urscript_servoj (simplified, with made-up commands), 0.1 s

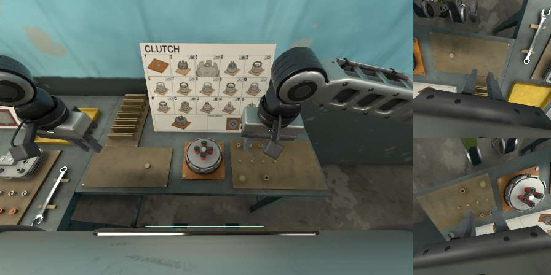R joints 70 44 -76 133 79 -99 91, 304 -131 143, 0 0 -100, 9 100 0, 40. L joints 64 82 -72 132 82 -87 43, 307 310 133, 0 0 -100, 11 99 0, 22. Torso joints 439. Base. Head 0 57. Camera 110 0 489, 54 0 -84, 0 -100 0
right: servoj([1.2133, 0.7638, -1.3270, 2.3159, 1.3770, -1.7338, 1.5906])
right: rq_move(162)
left: servoj([1.1170, 1.4361, -1.2595, 2.3003, 1.4367, -1.5103, 0.7523])
left: rq_move(203)
set_torso([0.439])
set_base([0.000, 0.000, 0.0000])
set_head([-0.0016, 0.9998])

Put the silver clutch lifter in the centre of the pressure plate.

right: servoj([1.2038, 0.9321, -1.2874, 2.3872, 1.4153, -1.7191, 1.4993])
set_base([0.000, 0.000, 0.0004])
set_head([-0.0002, 0.9977])
